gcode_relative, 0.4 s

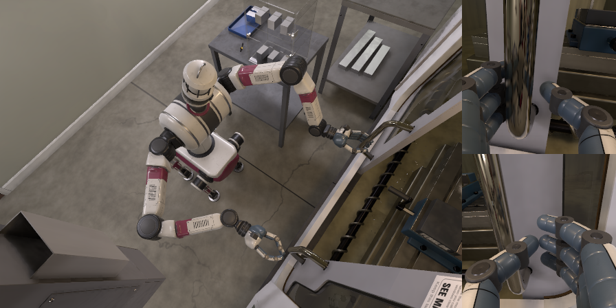R 833 -273 993, 99 6 -10, 6 -100 0, 0, tips 0 -9 145, 23 7 147, 0 8 147, -23 8 147. L 875 358 914, 99 13 -3, 13 -99 0, 19, tips 0 10 145, 23 -29 148, 0 -27 148, -23 -26 148. Camera 840 -355 2054, -36 25 -90, 77 63 -13

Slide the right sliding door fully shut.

T1 G91 G1 X21.3 Y1.3 Z-0.5
T1 M100 (thumb) 0.0 15.4 -8.0
T1 M100 (index) 0.0 -8.3 -3.9
T1 M100 (middle) 0.0 -8.5 -3.6
T1 M100 (ring) 0.0 -8.2 -3.9
T2 G91 G1 X-0.6 Y-50.5 Z0.2 A-0.1 B-0.1 C-1.3 S0.0
T2 M100 (thumb) 0.0 -24.1 -16.0
T2 M100 (index) 0.0 15.1 -5.4
T2 M100 (middle) 0.0 14.6 -6.2
T2 M100 (ring) 0.0 14.6 -5.4
